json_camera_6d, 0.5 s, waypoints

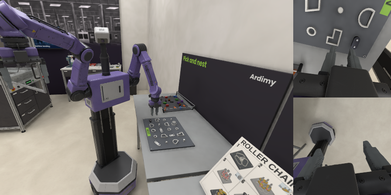R -438 -57 496, -1 92 39, -71 26 -65, 94. L 66 137 1118, -2 92 39, -97 7 -22, 29. Base. Camera 1515, 1 -92 -39
{"right": {"position": [-0.438, -0.057, 0.496], "rotation": [0.704, 0.284, -0.651, -0.710, 0.264, -0.653], "gripper": 0.094}, "left": {"position": [0.066, 0.137, 1.118], "rotation": [0.233, 0.379, -0.895, -0.972, 0.074, -0.221], "gripper": 0.029}, "base": [0.000, 0.000, 0.000]}

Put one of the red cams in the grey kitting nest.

{"right": {"position": [-0.436, -0.057, 0.495], "rotation": [0.704, 0.284, -0.651, -0.710, 0.263, -0.653], "gripper": 0.094}, "left": {"position": [0.172, 0.097, 1.207], "rotation": [0.832, 0.230, -0.505, -0.554, 0.314, -0.771], "gripper": 0.037}, "base": [0.000, 0.000, 0.000]}
